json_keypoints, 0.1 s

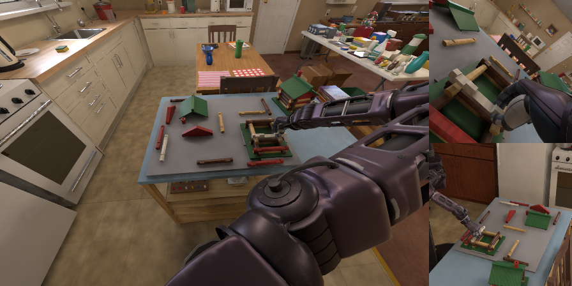R 229 -570 900, 1 0 -100, 77 -64 1, 13, tips 12 27 104, 20 53 105, 5 52 106, -8 35 48, -18 34 44. Base. Head -45 49. Camera 105 -58 1357, 47 -46 -76, -70 -71 0
{"arm": {"points": [228.7, -569.6, 1019.9, 216.6, -559.4, 899.7, 242.2, -580.6, 900.0], "thumb": [12.0, 26.6, 104.3], "index": [20.1, 52.6, 105.2], "middle": [5.3, 52.2, 105.6], "ring": [-8.4, 34.5, 47.9], "little": [-18.2, 33.9, 43.6]}, "base": [0.0, 0.0, 0.000], "head": [-0.780, 0.856]}

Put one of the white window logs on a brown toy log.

{"arm": {"points": [228.8, -567.9, 1011.3, 222.0, -563.4, 891.1, 237.4, -576.1, 891.5], "thumb": [12.7, 40.5, 99.6], "index": [19.0, 46.6, 103.9], "middle": [4.6, 44.9, 102.6], "ring": [-8.4, 34.7, 47.6], "little": [-17.9, 33.9, 43.7]}, "base": [0.1, -0.1, 0.000]}
